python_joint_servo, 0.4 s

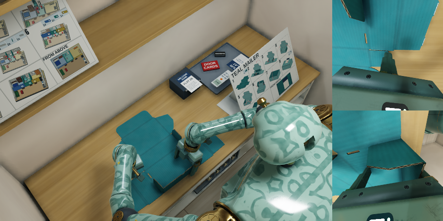R joints 42 15 -72 85 76 -84 -1, 388 12 18, 0 32 -95, -100 7 2, 99. L joints 56 31 -74 72 88 -89 51, 501 214 37, 3 -3 -100, 25 97 -2, 0. Torso joints 463. Base. Camera -65 446 1365, 44 -35 -83, -67 -74 -5
right.servo_j([0.741, 0.270, -1.249, 1.477, 1.321, -1.458, -0.022])
right.gripper.move(0.099)
left.servo_j([0.980, 0.539, -1.294, 1.250, 1.539, -1.550, 0.894])
left.gripper.move(0.000)
torso.move(0.463)
base.move(0.000, 0.000, 0.000)

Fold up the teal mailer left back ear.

right.servo_j([0.742, 0.249, -1.245, 1.402, 1.372, -1.457, -0.068])
right.gripper.move(0.100)
left.servo_j([0.974, 0.467, -1.287, 1.036, 1.503, -1.504, 0.959])
